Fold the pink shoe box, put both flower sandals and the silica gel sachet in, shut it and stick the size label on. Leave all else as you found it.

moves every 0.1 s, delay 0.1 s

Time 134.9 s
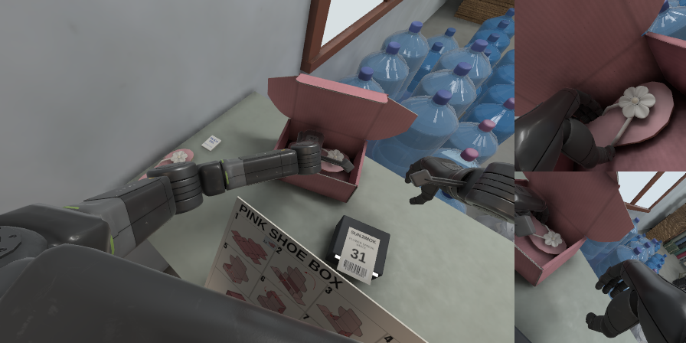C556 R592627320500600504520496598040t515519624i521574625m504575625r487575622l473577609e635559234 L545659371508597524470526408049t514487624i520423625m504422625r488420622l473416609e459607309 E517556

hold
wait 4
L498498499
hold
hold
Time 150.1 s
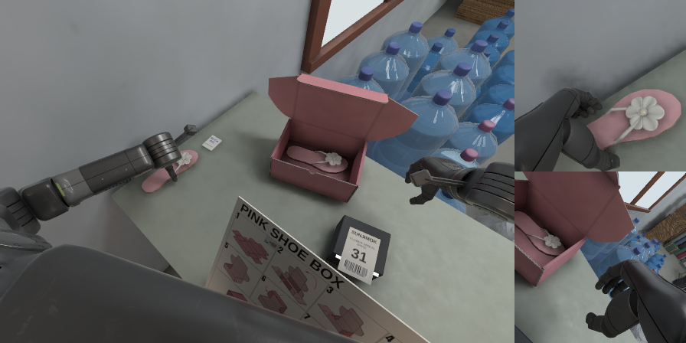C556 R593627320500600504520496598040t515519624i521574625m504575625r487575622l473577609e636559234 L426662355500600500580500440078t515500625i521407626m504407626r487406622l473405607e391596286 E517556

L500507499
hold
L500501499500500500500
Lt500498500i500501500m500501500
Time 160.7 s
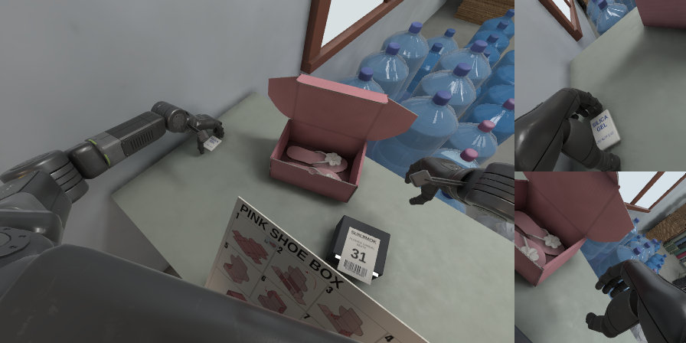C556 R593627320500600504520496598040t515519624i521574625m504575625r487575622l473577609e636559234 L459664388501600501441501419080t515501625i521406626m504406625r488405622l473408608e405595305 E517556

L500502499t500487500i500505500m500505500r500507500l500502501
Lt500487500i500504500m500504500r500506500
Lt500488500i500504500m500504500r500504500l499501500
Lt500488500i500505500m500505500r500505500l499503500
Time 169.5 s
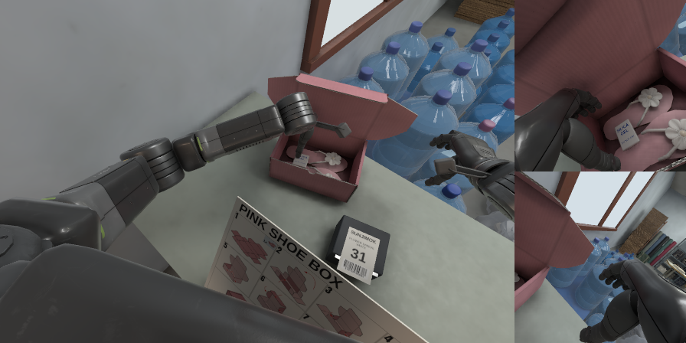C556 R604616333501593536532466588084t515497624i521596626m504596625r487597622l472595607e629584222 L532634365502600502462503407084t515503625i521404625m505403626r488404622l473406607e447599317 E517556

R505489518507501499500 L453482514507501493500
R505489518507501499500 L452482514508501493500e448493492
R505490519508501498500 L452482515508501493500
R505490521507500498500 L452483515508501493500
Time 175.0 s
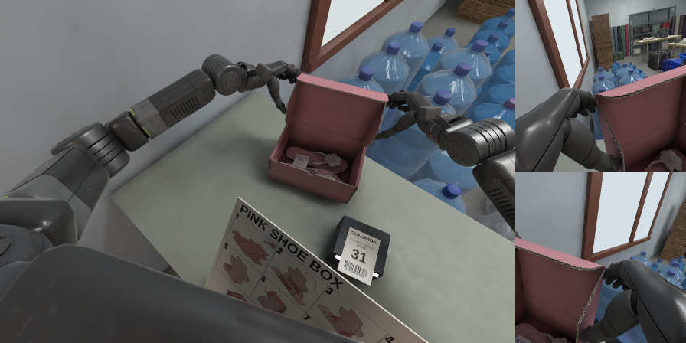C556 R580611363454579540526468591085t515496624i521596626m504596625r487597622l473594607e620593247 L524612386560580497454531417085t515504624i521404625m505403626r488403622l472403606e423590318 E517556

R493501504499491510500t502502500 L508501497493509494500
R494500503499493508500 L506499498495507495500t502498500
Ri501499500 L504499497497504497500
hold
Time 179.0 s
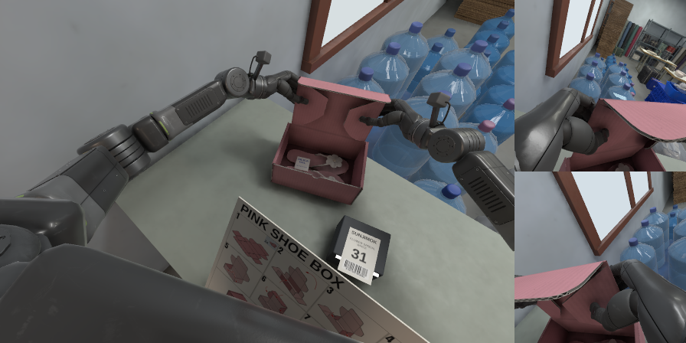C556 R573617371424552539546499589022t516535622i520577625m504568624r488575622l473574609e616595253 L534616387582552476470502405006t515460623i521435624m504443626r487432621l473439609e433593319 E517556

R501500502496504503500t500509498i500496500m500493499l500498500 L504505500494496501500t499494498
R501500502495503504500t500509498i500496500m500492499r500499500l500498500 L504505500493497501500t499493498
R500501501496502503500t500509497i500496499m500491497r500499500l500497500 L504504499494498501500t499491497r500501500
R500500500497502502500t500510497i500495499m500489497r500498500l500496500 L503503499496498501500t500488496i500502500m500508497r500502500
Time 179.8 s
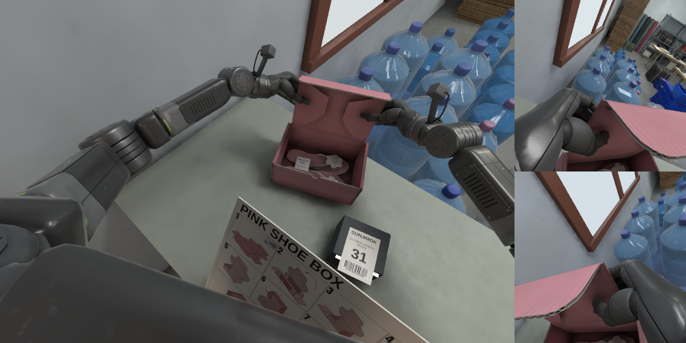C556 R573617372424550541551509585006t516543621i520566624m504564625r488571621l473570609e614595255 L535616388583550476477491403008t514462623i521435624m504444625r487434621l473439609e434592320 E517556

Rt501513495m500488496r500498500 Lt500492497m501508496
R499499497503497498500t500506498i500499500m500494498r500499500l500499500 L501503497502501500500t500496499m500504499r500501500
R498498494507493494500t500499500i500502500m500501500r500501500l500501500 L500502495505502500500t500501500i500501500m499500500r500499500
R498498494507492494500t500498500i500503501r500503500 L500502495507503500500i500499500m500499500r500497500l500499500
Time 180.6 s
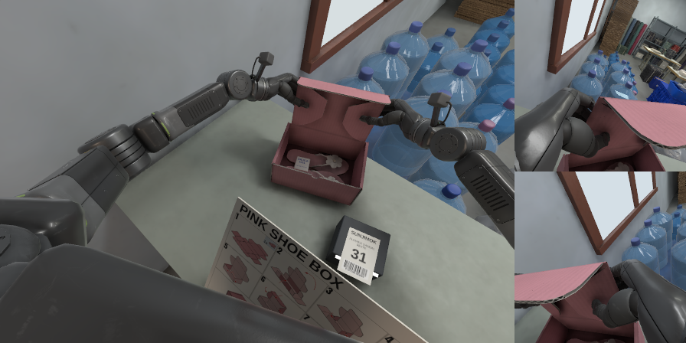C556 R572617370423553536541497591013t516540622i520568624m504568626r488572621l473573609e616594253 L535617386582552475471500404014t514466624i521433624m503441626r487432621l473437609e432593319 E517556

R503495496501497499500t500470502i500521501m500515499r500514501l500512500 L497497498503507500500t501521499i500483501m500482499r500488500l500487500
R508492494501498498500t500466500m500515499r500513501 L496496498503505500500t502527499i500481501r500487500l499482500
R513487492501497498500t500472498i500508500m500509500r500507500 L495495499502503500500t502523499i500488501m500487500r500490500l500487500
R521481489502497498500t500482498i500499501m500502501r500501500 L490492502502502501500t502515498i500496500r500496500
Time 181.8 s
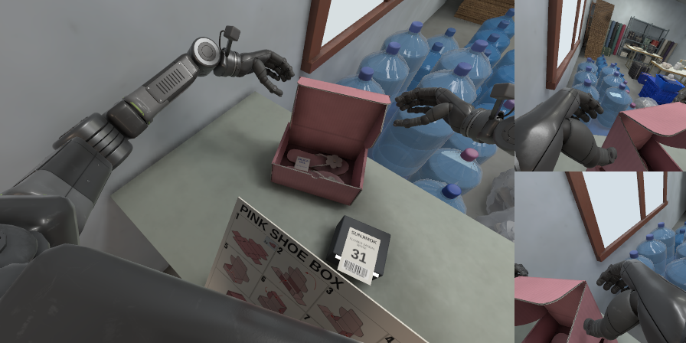C556 R588604362425558532532490594057t515511624i521583625m504583625r488583622l473586609e624586245 L518604390576557470457511410058t515490625i521417625m504417625r487416622l473415609e425588320 E517556

hold
hold
R498494499497500498500 L497498496501500502500
R496487499494500495500 L494497492503501505500
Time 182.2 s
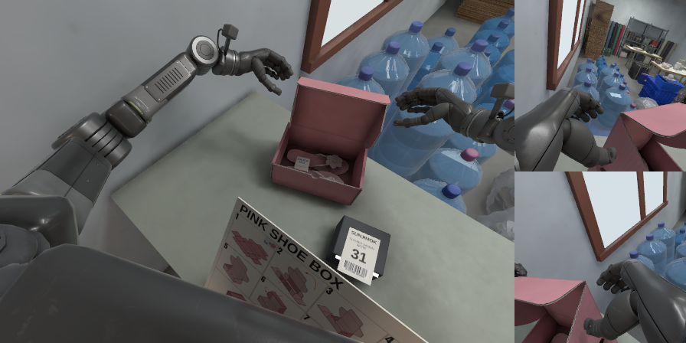C556 R588604362425558531532490594057t515511624i521583625m504583625r488583622l473586609e624586245 L517604390576558470457510410058t515490625i521417625m504417625r487416622l473415609e425588320 E517556

R493478499490500491500 L489496488504501509500
R490473499487501489500 L486495485505501512500
R487471503486501487500 L484494484506501513500
R481474507487500486500 L485495484506501513500
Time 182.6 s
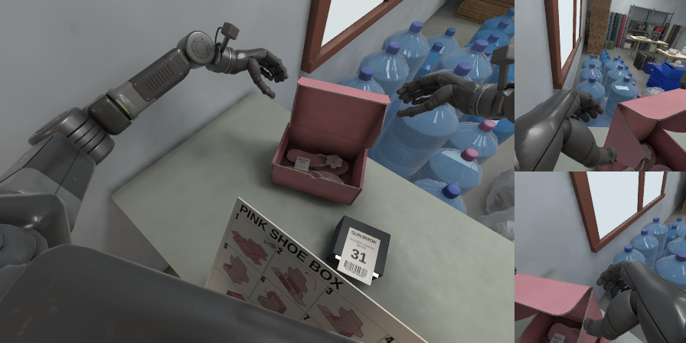C556 R585596361433571522532501595057t515511624i521583625m504583625r488583622l473586609e626578250 L512603385567570473454510412058t515490625i521417625m504417625r487416622l473415609e418584319 E517556

R474478513488500485500 L484494482506502514500
R467482518489499485500e478473545 L483493479506502516500
R461486522490499485500e470472549 L483492479506502516500
R457487525491498484500 L484492479506501515500e485481498
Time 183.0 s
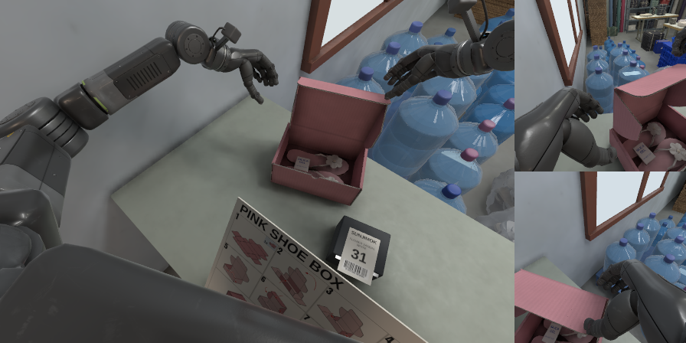C556 R574588367450586508532510594057t515511624i521583625m504583625r488583622l473586609e620567266 L505602378549584479451507413058t515490625i521417625m504417625r487416622l473415609e410578317 E517556

R462496522492498486500 L486492480506501514500
R473507515495499490500 L488491481505500513500
R486522507498500495500 L492490481504500512500
R496530502 L495488481503499510500
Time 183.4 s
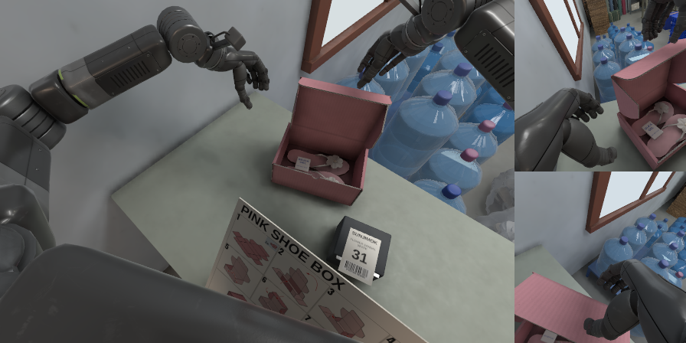C557 R562589375466594498533514593057t515511624i521583625m504583625r488583622l473586609e606559283 L499599370532594486450504414058t515490625i521417625m504417625r487416622l473415609e405571316 E517556

R500531496 L497488482502499509500
R499526491501500500500 L497489483502498509500
R496521486502500499500 L498491488501499506500
R494517483504500499500t498501500 L499496494
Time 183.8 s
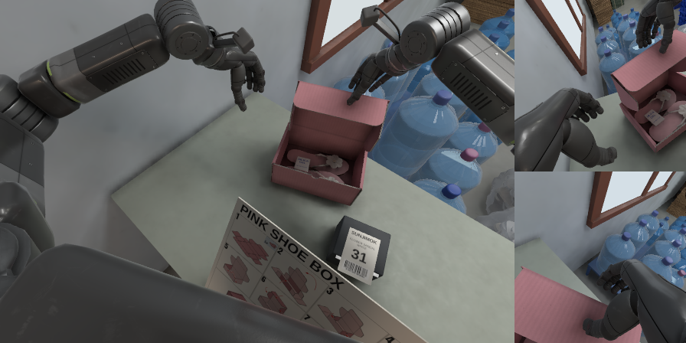C556 R560601374467594499533513593058t516510624i521583625m504583625r488583622l473586609e605565282 L496595364520598490451501413058t515490625i521417625m504417625r487416622l473415609e404567317 E517556

R494515479506500498500
R493514477508500497500t498502500
R492515474510500496500e516512480
R491518472511500496500
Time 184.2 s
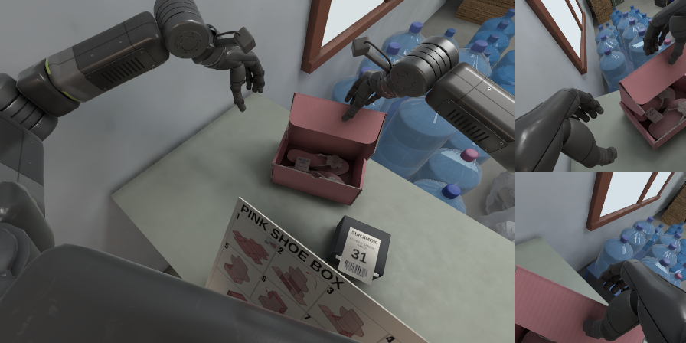C556 R557606366470595508534503594059t516508624i521583625m504583625r488583622l473586609e611570277 L496595363519598490451500413058t515490625i521417625m504417625r487416622l473415609e404566317 E517556

R492520473510500496500t497504501
R493522476508500497500
R494525478509500497500t497505500
R494529479511500496500t497506500
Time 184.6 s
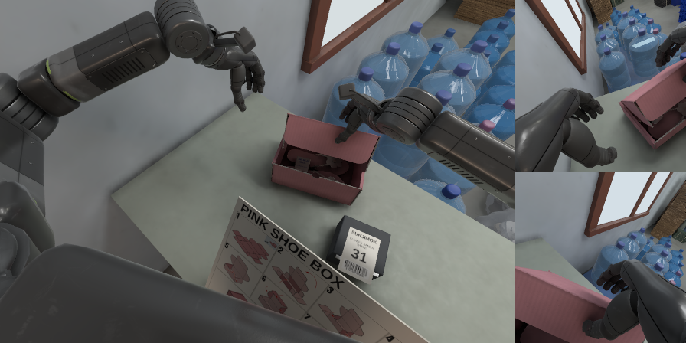C556 R554614356474594520533489594060t515508625i521583625m504583625r488583622l473586609e615577269 L496595364519598490451500413058t515490625i521417625m504417625r487416622l473415609e404566318 E517556

R494528481512500496500t498502500
R495524484511500496500t500505500i500497500m500498500l500494500
R497517490507500497500t501509500i500496500m500497500
R499509495503500499500r500499500e501504496
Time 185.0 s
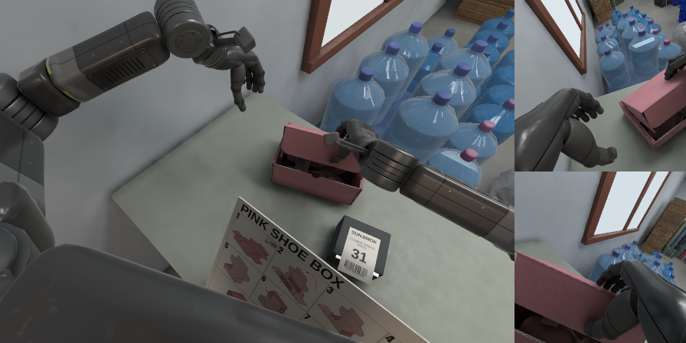C556 R551624350480591535532472590060t514508625i521582625m504584625r488585622l473582609e616587261 L496595364519598490451500413058t515490625i521417625m504417625r487416622l473415609e404566318 E517556

Rt502508500e502498499
hold
hold
hold
hold
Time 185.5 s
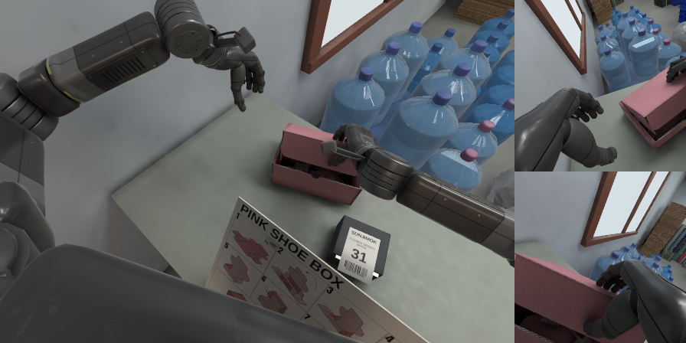C556 R551625349480591537532470590058t515509625i521580625m504584625r488585621l473580609e616587260 L496595364519598490451500413058t515490625i521417625m504417625r487416622l473415609e404566318 E517556

L501499499
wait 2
R500507497503500499500
R499512494508500497500
R498517492511500496500m500497500l500499500
R497519491512500496500t500507500
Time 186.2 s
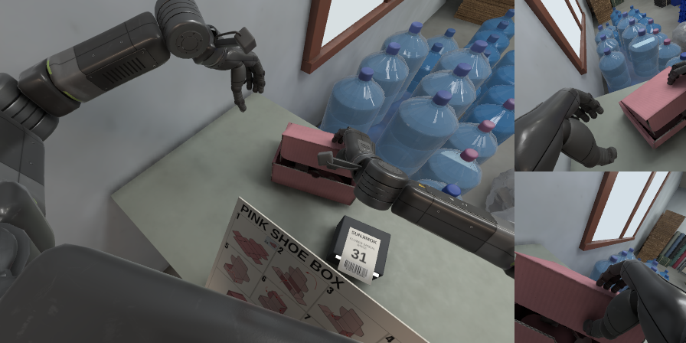C556 R551628348483588544530462587058t515509625i521580625m504584625r488584621l473580609e616590258 L496595364519598490451500413058t515490625i521417625m504417625r487416622l473415609e404566318 E517556

R497514492505500499500
R497507492496501501500
R497499492488501502500t500506499i500497499m500495499r500498500l500499500
R496498489483501502500t500504499i500498500r500499500
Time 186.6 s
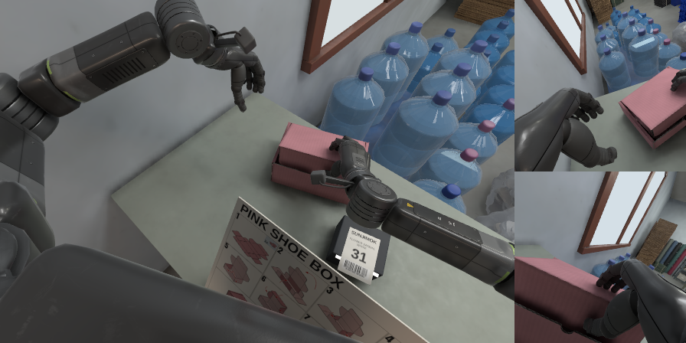C556 R550633345485587547530459586056t515511625i521580625m504585626r488585622l473579609e614595254 L496595363519598490451500413058t515490625i521417625m504417625r487416622l473415609e404566318 E517556

R495499487481502502500t500502499m500495499e500487515
R494503485482502500500t500496500i500505500m499500500l500505500e497490516
R494509486485501498500i500505500e494495514
R495512490489501497500l500505500
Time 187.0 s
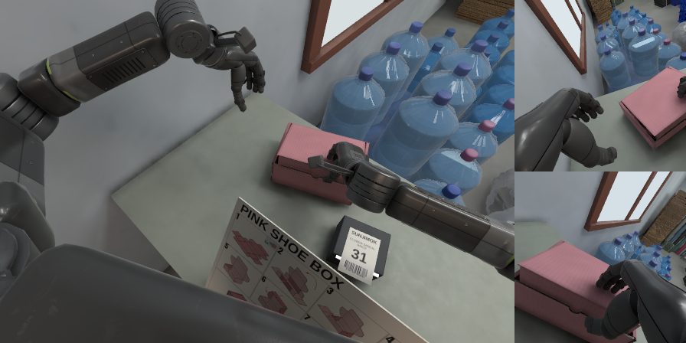C556 R548634339485596524533482593054t515513624i521580625m504584625r488584622l473581609e614591260 L496595363519598490451500413058t515490625i521417625m504417625r487416622l473415609e404566317 E517556

R498507495l499503500
Rm500498500
Rl500501500
R500501498499500500500m500497500
R500509497497500499500
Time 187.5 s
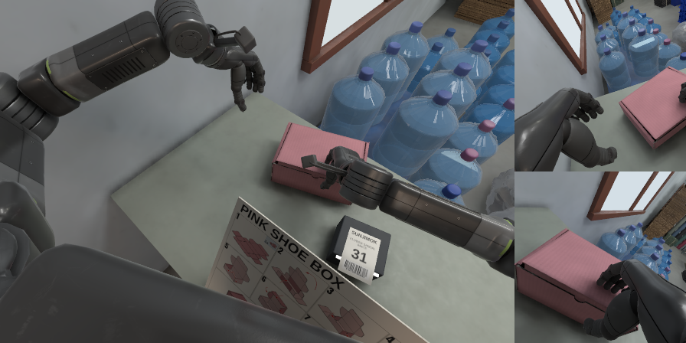C556 R547636337487598517533488594058t515511624i521583625m504584625r488584622l472586609e612591263 L496594363519598490451500413058t515490625i521417625m504417625r487416622l473415609e404566317 E517556

R500515496496500498500 L501498499500500501500
R500514496497500498500
R500509498
Rm500499501
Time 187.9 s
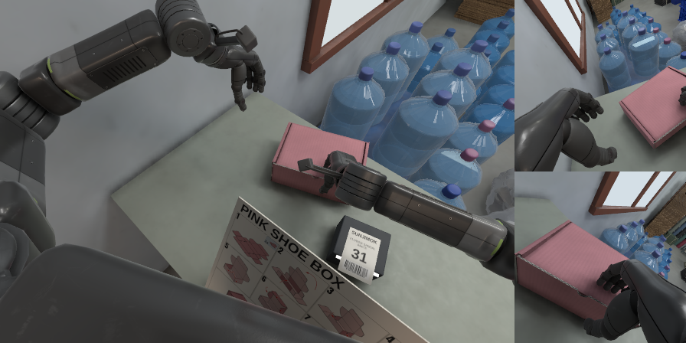C556 R547641336490599514533490594057t515511624i521583625m504582624r488584622l473586609e611592263 L496594363518598490451500413058t515490625i521417625m504417625r487416622l473415609e405566318 E517556

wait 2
Rm500499502
Rm500500502
L501499500
Rm500500502
hold
Rm500501502
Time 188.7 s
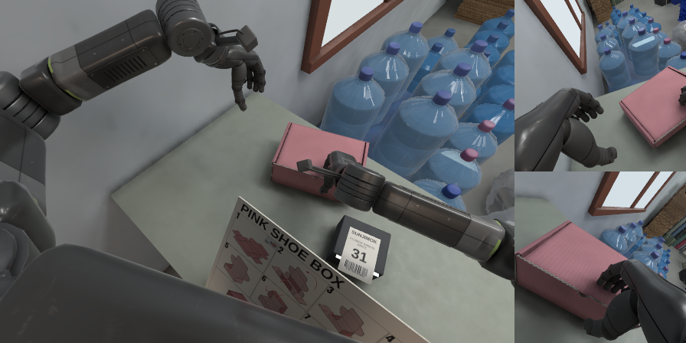C556 R547641336491599514533489594057t515511624i521583625m504582625r488584622l473586609e611592263 L497594364518598490451500413058t515490625i521417625m504417625r487416622l473415609e405566318 E517556

hold
Rt500501500i500499500m500499502r500499500l500499500 Lt500501500i500501500m500501500r500501500l500501500
R501497496t500507500i500493500m500494501r500493500l500494500 L507498497499500500500t500497500i500504500m500504500r500504500l500503500
R503485495t500512500i500488500m500488501r500488500l500489500 L515496494497500501500
R510471495500501501500t500512500i500488500m500487499r500488500l500489500e511485499 L523495491494501501500
R516459495504501499500t500505500i500497500m500499499r500494500l500494500e516480496 L528493488493502501500t500498500i500502500
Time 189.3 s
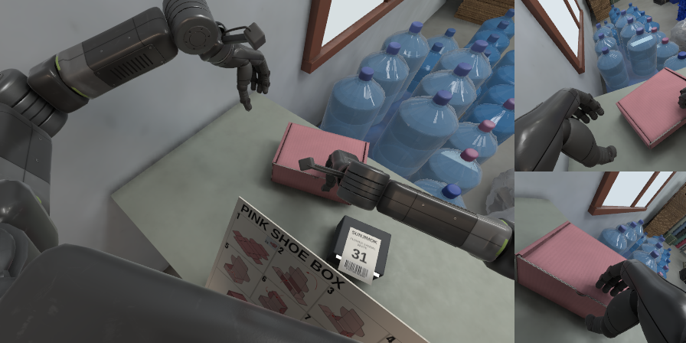C556 R548637335490599513533491594040t515519624i521574625m504574626r488575622l473577609e612591263 L500594362517598487451497413052t515488625i521420625m504420625r487420622l473418609e407566319 E517556

R523457495507500497500t500498500i499500500m500499500r500499500l499500500e520479490 L532492486492502501500t500500499i500501500
R528458495509499495500t499502500i500498500m500498500r500499500l500498500e522479485 L533492485492501502500t500499500i500499500
R531460496511498494500t500509498i500494499m500496499e523479480 L534493485491501502500i500499500
R532460497511498494500t500501500i500499500m500499500r500499500l500499500 L535492485491502502500
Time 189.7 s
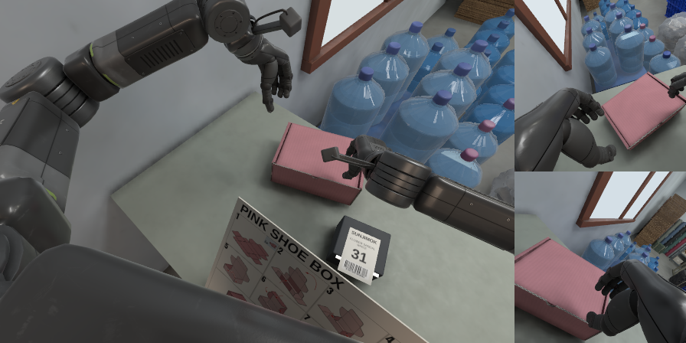C556 R558620334495597524532479592033t515522624i521571625m504571625r488571622l473573609e619583259 L513591356515596475449486415051t515487624i521421625m504421625r487420622l473418609e419565326 E517556

R532461497511498494500t500502500i500499500m500499500r500499500l500499500 L534492486491502501500
R531461497511498494500t501508498i500496499m500497499 L534492486491502501500
R530462497511498494500t500499500i500501500m499500500 L533492486491501501500
R530461497512498494500t500498501i500501501m500501501 L533493486492501501500
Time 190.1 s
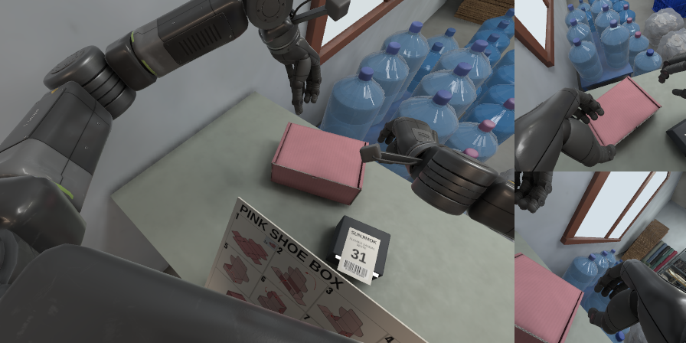C556 R571603333502592539527462588023t516529623i521567624m504568624r488570622l473572609e628575249 L528588350512591461447473420051t515486625i521420625m504421625r487420622l473418609e434563330 E517556

R531461497512499494500i500503501e516477469 L533493486492502501500
R530463497511499495500e513478469 L533493486492502502500
R530461497511498494500t500499500 L532493486491501501500
R530462497511498494500 L530493487492501501500
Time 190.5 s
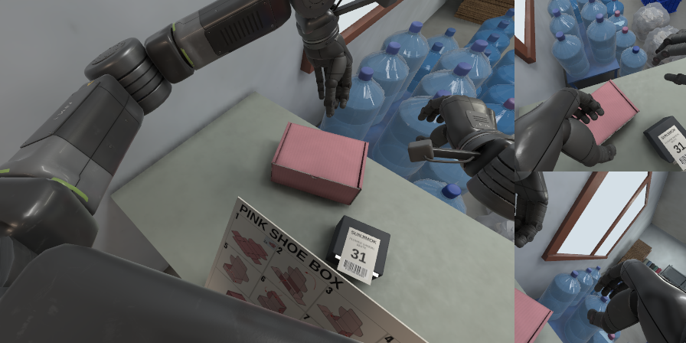C556 R586585333509582556520444580030t515525625i521569625m504570626r488570622l473572609e635564232 L544585344509585448446460426051t515486625i521420625m504421625r487420622l473418609e453561332 E517556

R527466497510499495500 L526494489493501501500
R521472498508499496500 L522494490494501501500
R512483499505499497500 L512496493496501500500
R504492500 L504498497
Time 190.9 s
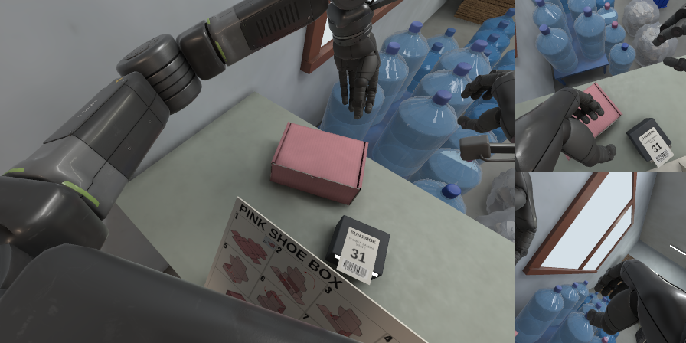C556 R595574333513575565515434574030t515524624i521569625m504570626r488570622l473572609e636560224 L553583340507581441446453430051t515486625i521420625m504421625r487420622l473418609e462559332 E517556

hold
hold
hold
R499499498
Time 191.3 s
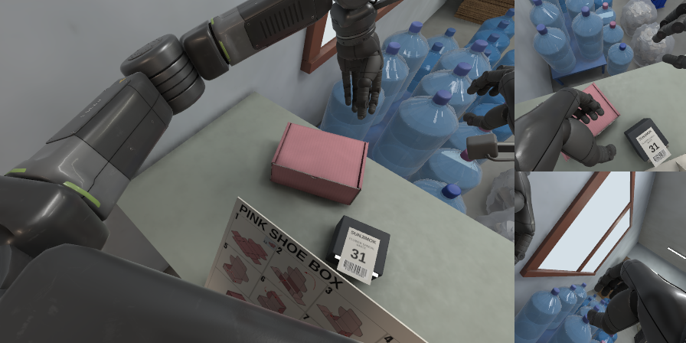C556 R596574333513575565515433573030t515524624i521569625m504570626r488570622l473572609e637559223 L553583340507580441445453431051t515486625i521420625m504421625r487420622l473418609e464559331 E517556

hold
L497498499
L497498499
hold
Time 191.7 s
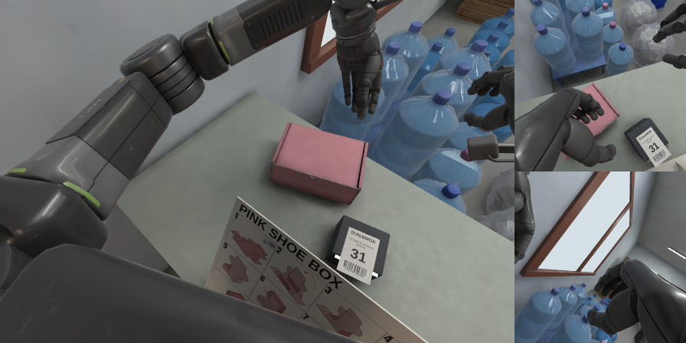C556 R596574333513575565515433573030t515524624i521569625m504570626r488570622l473572609e636559222 L553583340507580441445453431051t515486625i521420625m504421625r487420622l473418609e463559331 E517556

hold
hold
B499500499
B491502496
B479504492
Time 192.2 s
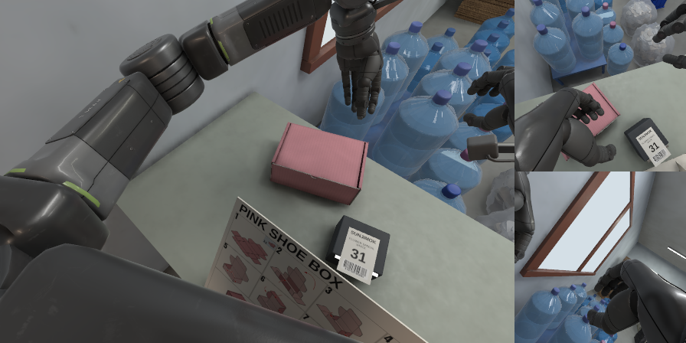C556 R596574333513575565515433573030t515524624i521569625m504570626r488570622l473572609e636559222 L553583340507580441445453431051t515486625i521420625m504421625r487420622l473418609e463559331 E517556

R497496496501500500500 B467507486
B456509481
B447511477
B441512475
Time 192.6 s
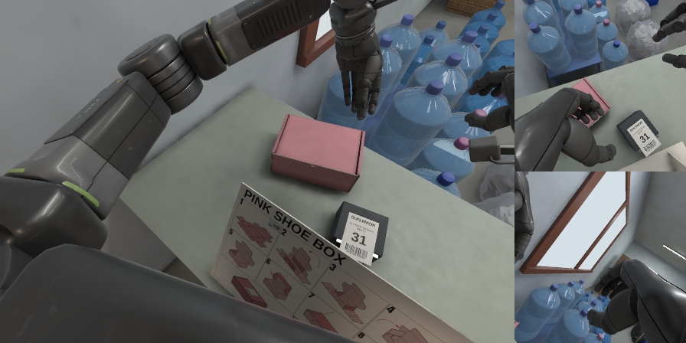C557 R595574332513574565515433573030t515524624i521569625m504570626r488570622l473572609e636559220 L552583338507580440445453431051t515486625i521420625m504421625r487420622l473418609e462559329 E517556

R498500500 B439513474
B440513474
B443513476
B448511478
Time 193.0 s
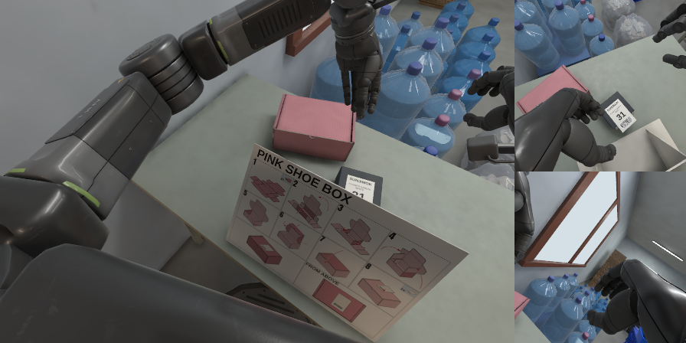C556 R596573333513574566515433573030t515524624i521569625m504570626r488570622l473572609e637560223 L553583340507580441445453431051t515486625i521420625m504421625r487420622l473418609e463559332 E517556

B457509482
B468507486
B480504491
hold
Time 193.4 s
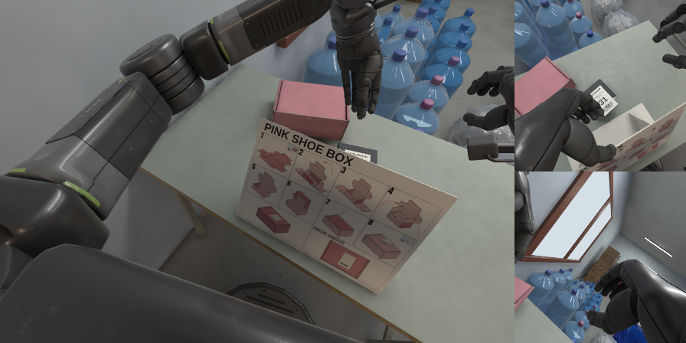C556 R596573334513574566515433572030t515524624i521569625m504570626r488570622l473572609e637560224 L553582340507580441445454430051t515486625i521420625m504421625r487420622l473418609e464559333 E517556

hold
hold
hold
hold
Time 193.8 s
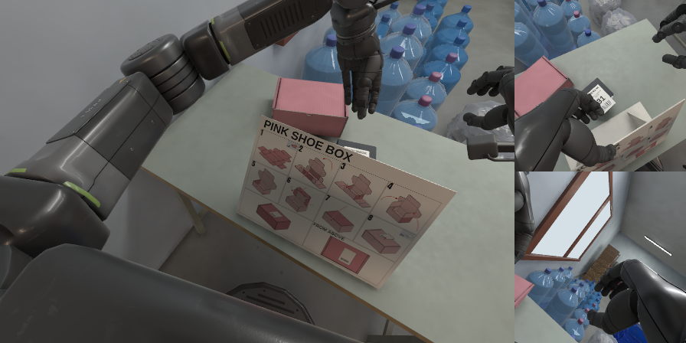C556 R596574333513575565515433573030t515524624i521569625m504570626r488570622l473572609e636560222 L553583340507580440445453431051t515486625i521420625m504421625r487420622l473418609e463559331 E517556

hold
hold
hold
hold
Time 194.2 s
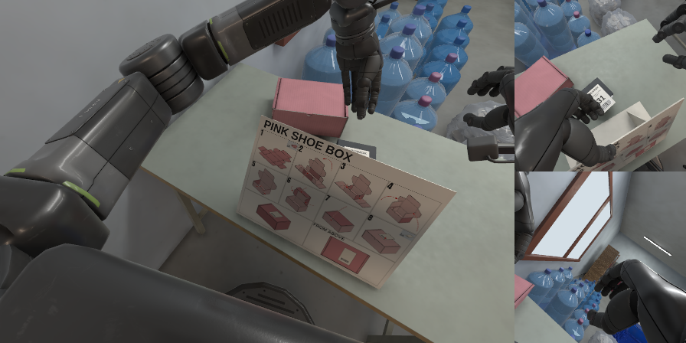C556 R596573333513574566515433573030t515524624i521569625m504570626r488570622l473572609e637559223 L553583340507580441445453431051t515486625i521420625m504421625r487420622l473418609e464559332 E517556

hold
L498500498t500499500i500501500m500501500
L495508492500502500500t500495500i500505500m500505500r500505500l500505500
L493518486500504500500
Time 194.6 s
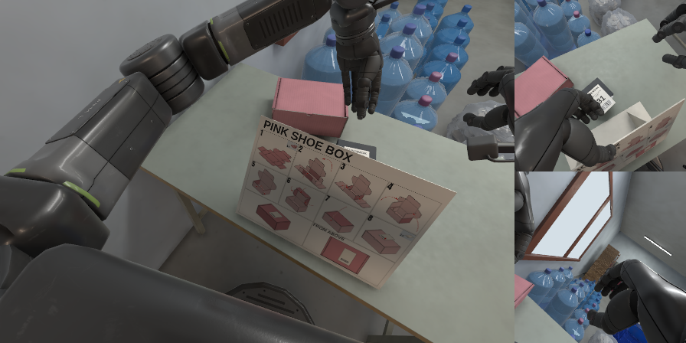C556 R596574333513574566515433573030t515524624i521569625m504570626r488570622l473572609e636560222 L553583339507580441445453431050t515486625i521421625m504421625r487420622l473418609e463560331 E517556

L491525483500505500500t500495500i500505500m500505500r500505500
L490529482500505500500t499495500i500505500m500504500r500504500l500504500
L491528484500504500500t500493499m500502500
L492526486t500499500m500502500r500502500l500501500
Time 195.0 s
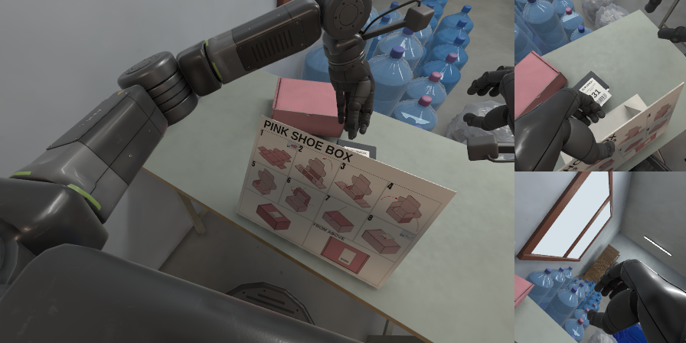C556 R596574333513574566515433573030t515524624i521569625m504570626r488570622l473572609e637560222 L550593333503580440441453434038t515480625i521427625m504427625r487426622l473423609e459566331 E517556

L492523487t500500499l500501500
L493521489t500501500
L493518491
L495513493
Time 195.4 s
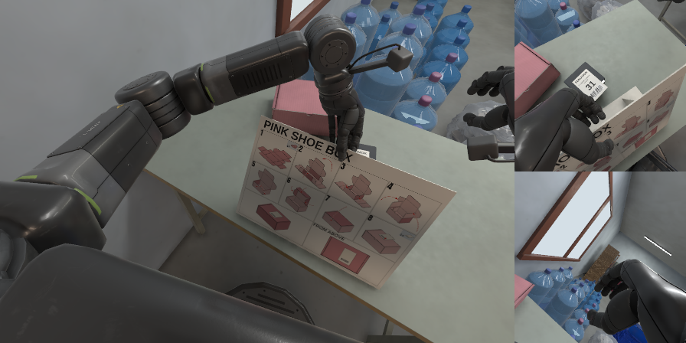C556 R596574333513574566515433573030t515524624i521569625m504570626r488570622l473572609e637560222 L547603328502580440440453435034t515478624i521429625m504429625r488428622l473425609e455573330 E517556

L497506496
L498502498
hold
hold
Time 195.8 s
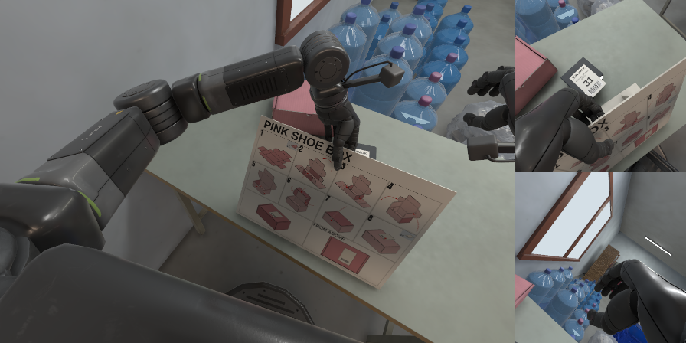C556 R596574333513574566515433573030t515524624i521569625m504570626r488570622l473572609e637560222 L546607326502580440440453435034t515478624i521429625m504429625r488428622l473426609e453576329 E517556

Lt500495500i500505500m500505500r500505500l500505500
hold
Li500506500m500505500r500505500l500505500
Lt500496500i500506500m500505500r500505500l500505500
Lt500496500i500506500m500505500r500505500l500505500
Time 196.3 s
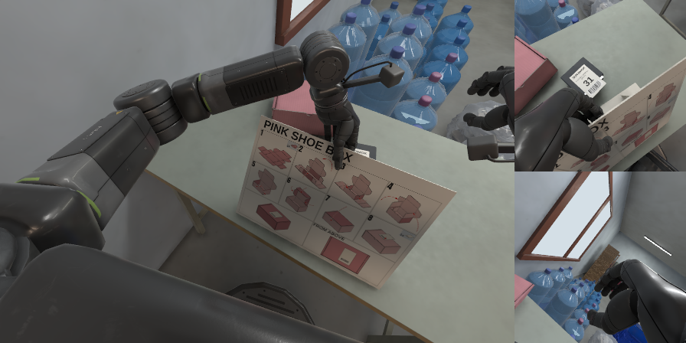C556 R596574333513574566515433573030t515524624i521569625m504570626r488570622l473572609e637560222 L546607326502580440440453435024t515473624i521435626m504434625r488433622l473431609e453576329 E517556

Lt500496500i500506500m500505500r500505500l500505500
Lt500496500i500506500m500505500r500505500l500505500
Lt500496500i500506500m500505500r500505500l500505500
Lt499496500i500506500m500505500r500505500l500505500
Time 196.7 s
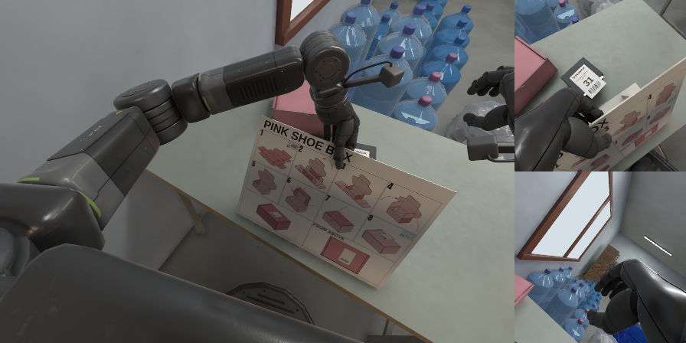C556 R596574333513574566515433573030t515524624i521569625m504570626r488570622l473572609e637560222 L546607326502580440440453435011t516467624i521442626m504441626r488441622l473438609e453576329 E517556

Lt499496500i500501499m500505500r500505500l500505500
Lt500496500m500505500r500505500l500505500
Lt500495500m500505500r500505500l500505500
Lt500495500r500504500l500504500
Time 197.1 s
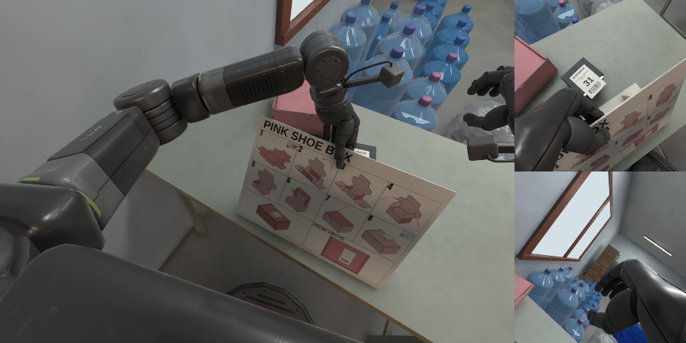C556 R596574333513574566515433573030t515524624i521569625m504570626r488570622l473572609e637560222 L546607326502580440440453435004t515463624i521443625m504446626r487446622l473444609e453576329 E517556

Lt500495500m500501499
L499497499t500495498i500502499m500503498r500503500l500503500
L499493499t502483493i500509497m500507497
L499489499t504473486i499516494m500511495
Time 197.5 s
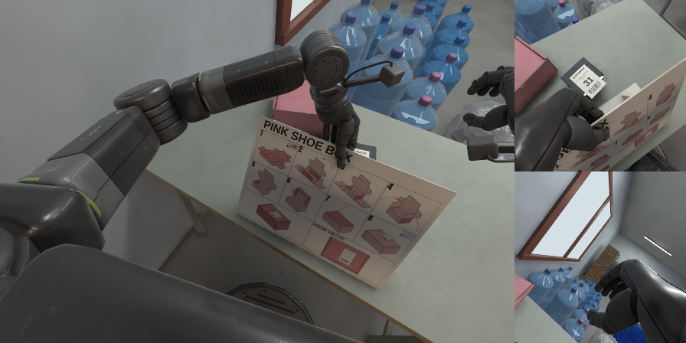C556 R596574333513574566515433573030t515524624i521569625m504570626r488570622l473572609e637560222 L546607326502580440440453435000t515460624i521443625m504447626r487450622l473448609e454576329 E517556

L499488499t504470484i499517493m501512494r501505497
L499490500m501512493r501506497l500501500
L499493500
Lr501504498
